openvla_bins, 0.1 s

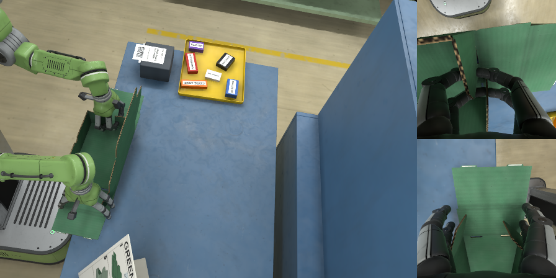R -370 202 1239, -15 50 85, -97 -22 -4, 126, tips 18 -72 147, 18 72 147, -18 73 147, -18 -73 147. L -329 -57 1417, 4 53 84, 31 -81 50, 0, tips 19 -11 131, 18 -24 133, -18 -6 130, -18 9 128. Base. Camera 2064, 13 -50 -85

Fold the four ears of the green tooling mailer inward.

127 126 128 128 128 128 216 128 129 128 128 127 127 128 128 128 128 128 128 128 128 128 128 128 128 0 128 128 128 128 128 128 128 128 128 128 128 128 128 128 128
